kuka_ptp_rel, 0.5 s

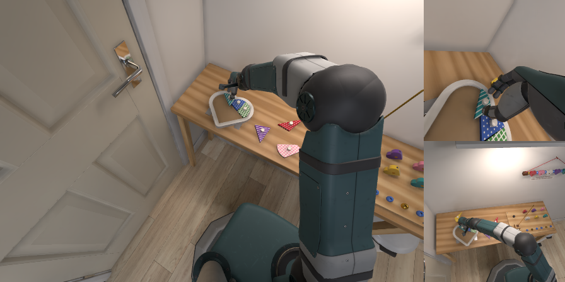R joints -46 39 95 8 12, 490 477 57, -8 11 -99, 81 59 0, 28, tips 15 25 124, 24 68 125, 7 68 125. Torso joints 487. Camera -8 211 689, 37 28 -89, 59 -80 0

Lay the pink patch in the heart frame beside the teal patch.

PTP_REL {A1 5.41, A2 -12.35, A3 18.14, A4 -4.35, A5 -3.88}
GRIP(26.2)
SET_thumb({thumb_x 0.0, thumb_y 1.1, thumb_z 0.1})
SET_middle({middle_x -1.0, middle_y -0.3, middle_z 0.1})
